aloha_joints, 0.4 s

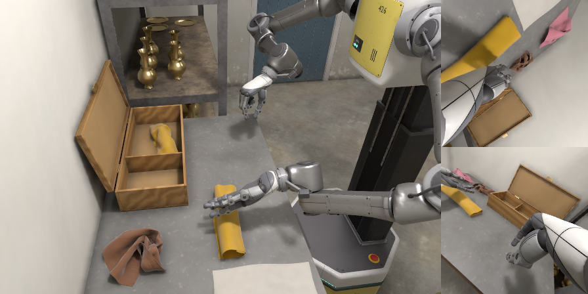R joints 49 45 -86 135 4 -79 97, 481 -29 131, 9 19 -98, 97 21 13, 8, tips 16 33 134, 16 68 136, 7 47 80, -11 43 71. L joints 21 62 -66 101 -58 -52 -56, 633 345 170, 86 -3 52, -52 -3 86, 32, tips 30 -105 101, 29 -155 105, 6 -150 124, -19 -157 105. Torso joints 789. Base. Camera 710 924 742, -9 -78 -61, -99 12 0
[0.374, 1.085, -1.144, 1.756, -1.019, -0.906, -0.976, 0.31, 0.030, -0.105, 0.101, 0.029, -0.155, 0.105, 0.006, -0.150, 0.124, -0.019, -0.157, 0.105, 0.856, 0.778, -1.501, 2.357, 0.071, -1.381, 1.701, 0.08, 0.016, 0.033, 0.134, 0.016, 0.068, 0.136, 0.007, 0.047, 0.080, -0.011, 0.043, 0.071, 0.789, 0.000, 0.000, 0.000]

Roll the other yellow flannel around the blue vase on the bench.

[0.352, 1.098, -1.143, 1.786, -1.028, -0.923, -0.979, 0.31, 0.030, -0.105, 0.101, 0.029, -0.155, 0.104, 0.005, -0.150, 0.124, -0.019, -0.157, 0.105, 0.856, 0.778, -1.501, 2.355, 0.072, -1.380, 1.701, 0.08, 0.016, 0.033, 0.134, 0.016, 0.068, 0.136, 0.007, 0.047, 0.080, -0.011, 0.043, 0.071, 0.789, 0.000, 0.000, 0.000]
